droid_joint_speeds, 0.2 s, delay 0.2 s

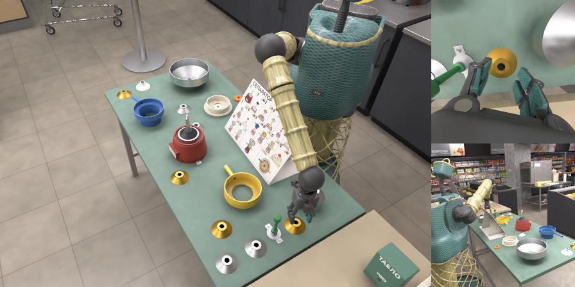R joints 121 -5 37 79 -37 -53 15, 811 133 72, 0 1 -100, -55 83 1, 54. Torso joints 541. Base. Camera 1599 177 1192, -62 -33 -71, -47 89 0

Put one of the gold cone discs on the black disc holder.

[-0.04, 0.00, -0.03, 0.01, -0.01, 0.05, -0.01, 0.51, 0.000, 0.000, 0.000, 0.00]
